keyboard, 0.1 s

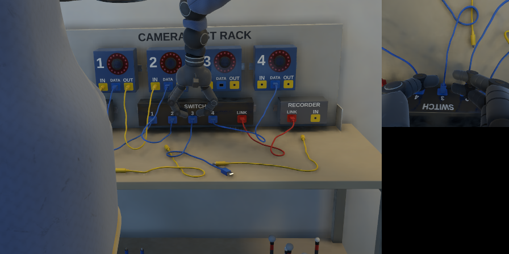R -7 406 1410, -7 99 15, -100 -7 -1, 26, tips 0 -25 159, 15 23 160, -15 23 160. Camera 1294, -1 30 95, 100 3 0

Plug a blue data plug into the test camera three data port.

> r20 s12 q6 x1
